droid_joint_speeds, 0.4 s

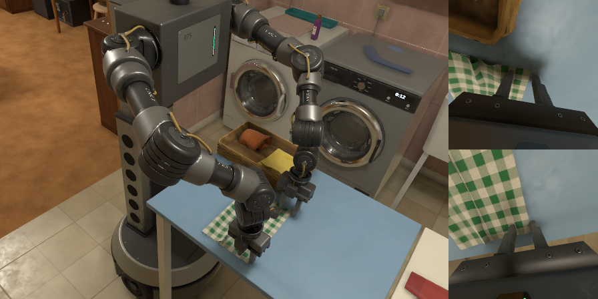R joints 86 35 -119 88 -53 0 60, 535 -285 14, 1 9 -100, 99 -12 0, 30. L joints 84 -10 -124 59 -49 14 -106, 554 -52 15, -1 -17 -99, 100 -5 0, 39. Torso joints 777. Base. Camera 769 -894 903, -39 68 -62, 83 55 9

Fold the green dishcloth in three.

[0.01, 0.03, 0.01, 0.11, -0.02, -0.05, 0.05, 0.91, 0.02, 0.04, 0.04, 0.15, -0.01, -0.08, 0.06, 0.92, -0.001, 0.000, 0.000, 0.000]
